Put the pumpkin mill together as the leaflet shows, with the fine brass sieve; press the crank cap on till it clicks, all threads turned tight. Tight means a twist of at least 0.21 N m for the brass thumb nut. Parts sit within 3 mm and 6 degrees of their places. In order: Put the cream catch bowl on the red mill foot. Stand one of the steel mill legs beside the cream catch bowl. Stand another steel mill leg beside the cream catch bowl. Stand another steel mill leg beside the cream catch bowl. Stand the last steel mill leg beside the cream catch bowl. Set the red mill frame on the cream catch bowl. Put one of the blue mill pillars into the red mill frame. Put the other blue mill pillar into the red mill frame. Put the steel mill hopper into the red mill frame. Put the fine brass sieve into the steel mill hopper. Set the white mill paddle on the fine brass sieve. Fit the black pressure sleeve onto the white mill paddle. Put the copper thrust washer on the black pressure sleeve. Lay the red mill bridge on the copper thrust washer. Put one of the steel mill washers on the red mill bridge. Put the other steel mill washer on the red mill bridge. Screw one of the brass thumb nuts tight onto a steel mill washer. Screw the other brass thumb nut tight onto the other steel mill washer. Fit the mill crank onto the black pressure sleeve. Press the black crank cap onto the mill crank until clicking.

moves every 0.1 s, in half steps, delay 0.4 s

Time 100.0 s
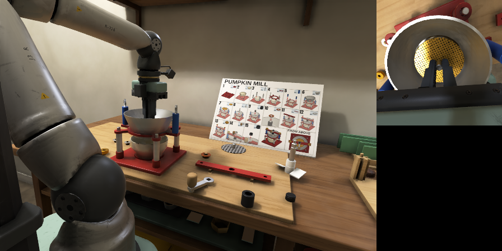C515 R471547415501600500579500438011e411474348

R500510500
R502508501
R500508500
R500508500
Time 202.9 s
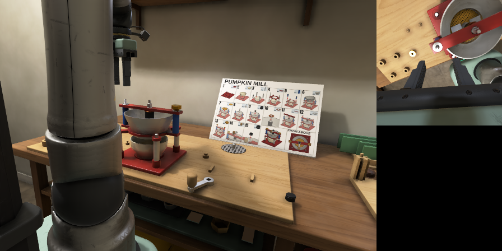C515 R446519422501600500577499436050e462459333

R450562517502464501500
R457570515500464500500
R463574513500464500500
R470576511500464500500
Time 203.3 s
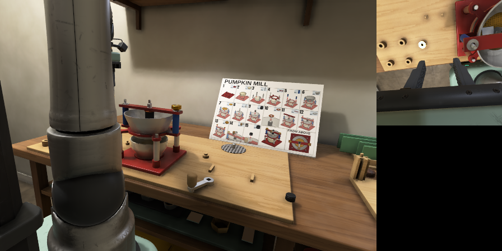C515 R430528427500600500591500459050e457459342

R479574509500464500500
R486570505500464500500
R493560502499466502500e482506520
R496550501501466502500
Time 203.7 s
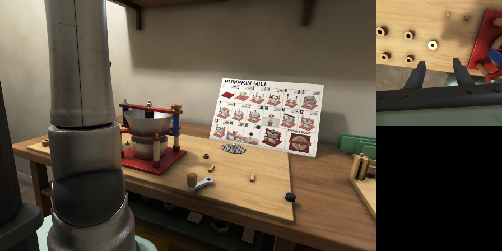C515 R420543431501600500599499486050e452461349

R496542501502466501500
R499534502500472500500
R500528500500478500500
R500518500500486500500
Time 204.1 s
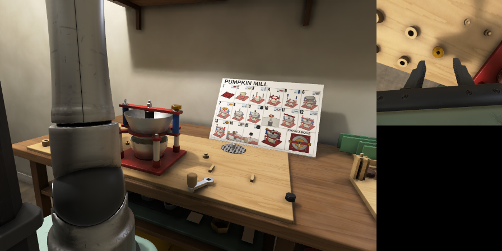C515 R417559432500600500599500514050e448462356

R500508500
hold
hold
hold
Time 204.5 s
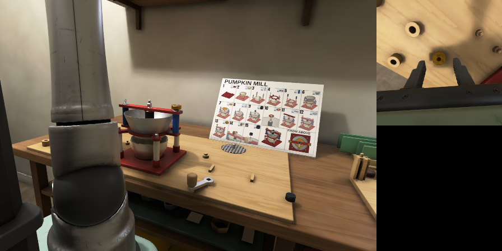C515 R416567432500600500594500535050e447463359

R500510500
R501520498
R501524498
R501522498
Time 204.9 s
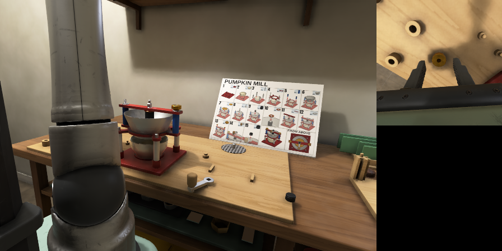C515 R416568432500600500593500537050e447464360

R500518500
R500512500
R500508500
hold
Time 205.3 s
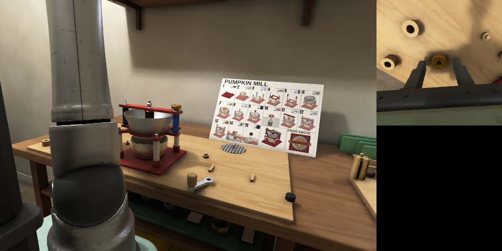C515 R416572432500600500593500537050e446464361

hold
R500500500500500500460
R500500500500500500460
R500500500500500500464
